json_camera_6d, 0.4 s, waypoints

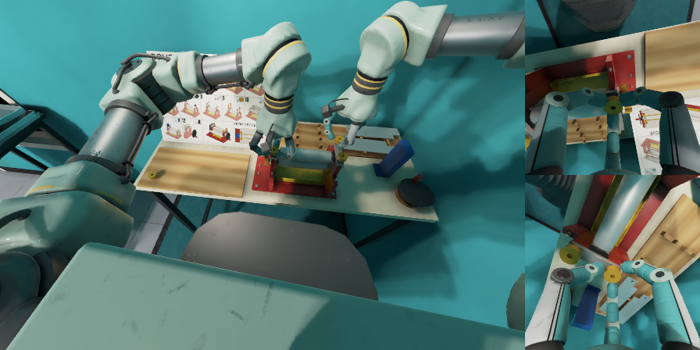R 223 -104 501, 0 57 82, 12 -82 56, 30, tips 0 -23 147, 21 12 147, -20 12 147. L 33 -61 488, 0 56 83, -97 19 -13, 20, tips 0 19 132, 14 -8 132, -16 -8 132. Base. Camera 510, 0 -56 -83
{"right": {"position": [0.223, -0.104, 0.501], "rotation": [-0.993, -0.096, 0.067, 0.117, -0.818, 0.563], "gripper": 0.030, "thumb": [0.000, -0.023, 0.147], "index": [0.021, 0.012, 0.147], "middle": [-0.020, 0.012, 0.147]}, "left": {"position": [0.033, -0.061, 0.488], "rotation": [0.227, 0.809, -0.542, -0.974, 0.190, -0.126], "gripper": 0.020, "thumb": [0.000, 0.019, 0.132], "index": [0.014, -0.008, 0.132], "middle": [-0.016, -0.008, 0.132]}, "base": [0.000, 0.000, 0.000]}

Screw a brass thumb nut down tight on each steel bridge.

{"right": {"position": [0.223, -0.104, 0.501], "rotation": [-0.993, -0.097, 0.067, 0.117, -0.818, 0.563], "gripper": 0.008, "thumb": [0.000, -0.020, 0.147], "index": [0.014, 0.008, 0.147], "middle": [-0.015, 0.008, 0.147]}, "left": {"position": [0.034, -0.062, 0.488], "rotation": [0.227, 0.809, -0.542, -0.974, 0.189, -0.125], "gripper": 0.005, "thumb": [0.000, 0.012, 0.128], "index": [0.004, -0.003, 0.126], "middle": [-0.007, -0.005, 0.127]}, "base": [0.000, 0.000, 0.000]}
